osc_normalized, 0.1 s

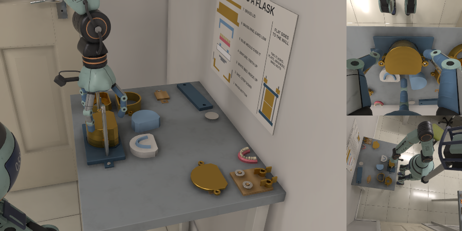R 289 54 90, 0 0 -100, 48 88 0, 95, tips 0 -58 147, 48 27 147, -47 26 147. Base. Camera 245 -788 605, 24 82 -53, 96 -27 3

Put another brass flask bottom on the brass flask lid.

[0.003, 0.088, 0.081, 0.000, -0.001, -0.107, -0.66, 0.000, 0.007, 0.000, 0.000, 0.000, 0.000, 0.000, 0.000, 0.000, 0.000, 0.000, 0.000]
